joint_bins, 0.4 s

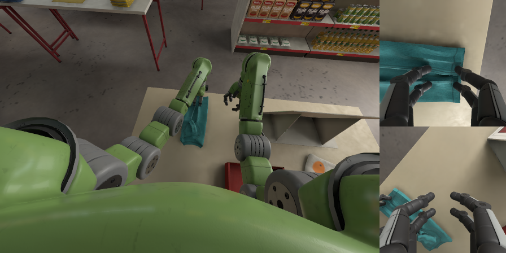R joints -1 -5 72 50 110 162 -120, 523 -181 109, 0 4 -100, -64 -77 -3, 30, tips 19 -23 147, 18 23 147, -18 23 146, -18 -23 147. L joints -20 27 35 38 43 -124 -120, 598 11 19, 0 1 -100, 100 -5 0, 44, tips 19 30 146, 18 -30 147, -18 -30 147, -18 30 147. Torso joints 665. Base. Camera 94 6 690, 42 5 -91, 11 -99 0

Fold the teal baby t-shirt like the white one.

128 128 128 128 128 128 128 61 128 128 128 128 128 128 128 128 128 128 128 128 128 127 128 128 128 128 128 70 128 123 128 128 132 128 128 132 128 128 124 128 128 128 128 128
